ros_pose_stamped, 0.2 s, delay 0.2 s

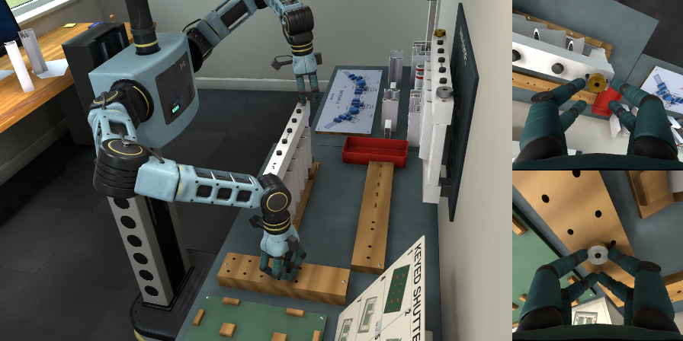R 496 -343 42, 7 -4 -100, 49 87 0, 23, tips 19 -19 130, 19 20 131, -19 6 126, -19 -6 126. L 456 146 256, 8 2 -100, -31 95 0, 33, tips 18 25 131, 19 -24 131, -19 -25 131, -19 25 131. Base. Camera 733 -1052 834, -30 77 -56, 95 30 -10
right_pose: {position: {x: 0.4958, y: -0.3426, z: 0.0419}, orientation: {x: 0.253, y: 0.967, z: -0.010, w: 0.040}}
right_gripper: {position: 0.0229}
right_thumb: {thumb_x: 0.0185, thumb_y: -0.0191, thumb_z: 0.1299}
right_index: {index_x: 0.0186, index_y: 0.0200, index_z: 0.1308}
right_middle: {middle_x: -0.0186, middle_y: 0.0063, middle_z: 0.1259}
right_ring: {ring_x: -0.0186, ring_y: -0.0060, ring_z: 0.1259}
left_pose: {position: {x: 0.4564, y: 0.1465, z: 0.2564}, orientation: {x: -0.156, y: 0.987, z: 0.004, w: 0.042}}
left_gripper: {position: 0.0328}
left_thumb: {thumb_x: 0.0185, thumb_y: 0.0246, thumb_z: 0.1310}
left_index: {index_x: 0.0186, index_y: -0.0244, index_z: 0.1313}
left_middle: {middle_x: -0.0186, middle_y: -0.0246, middle_z: 0.1311}
left_ring: {ring_x: -0.0186, ring_y: 0.0245, ring_z: 0.1312}
base: {forward: 0.0000, left: 0.0000, turn_left: 0.000}

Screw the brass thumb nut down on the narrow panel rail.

right_pose: {position: {x: 0.4958, y: -0.3434, z: 0.0492}, orientation: {x: 0.253, y: 0.967, z: -0.010, w: 0.040}}
right_gripper: {position: 0.0077}
right_thumb: {thumb_x: 0.0185, thumb_y: -0.0044, thumb_z: 0.1251}
right_index: {index_x: 0.0186, index_y: -0.0028, index_z: 0.1208}
right_middle: {middle_x: -0.0186, middle_y: -0.0015, middle_z: 0.1224}
right_ring: {ring_x: -0.0186, ring_y: 0.0020, ring_z: 0.1225}
left_pose: {position: {x: 0.4563, y: 0.1465, z: 0.2564}, orientation: {x: -0.156, y: 0.987, z: 0.004, w: 0.042}}
left_gripper: {position: 0.0331}
left_thumb: {thumb_x: 0.0185, thumb_y: 0.0244, thumb_z: 0.1312}
left_index: {index_x: 0.0186, index_y: -0.0247, index_z: 0.1313}
left_middle: {middle_x: -0.0186, middle_y: -0.0250, middle_z: 0.1311}
left_ring: {ring_x: -0.0186, ring_y: 0.0249, ring_z: 0.1312}
base: {forward: 0.0001, left: 0.0000, turn_left: 0.000}
